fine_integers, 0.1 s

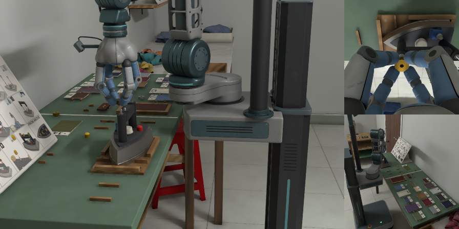R 302 382 180, 0 0 -100, -70 -71 0, 18, tips 0 -18 157, 19 0 157, 0 19 157, -19 0 157. Base. Camera -12 1470 493, 15 -94 -31, -99 -15 -2
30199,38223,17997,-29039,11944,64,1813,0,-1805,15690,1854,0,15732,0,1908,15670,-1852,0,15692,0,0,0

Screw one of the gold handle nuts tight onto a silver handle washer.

30187,38235,17581,-29042,11946,61,344,0,-730,15174,57,0,14793,0,239,14821,-77,0,14756,1,4,1
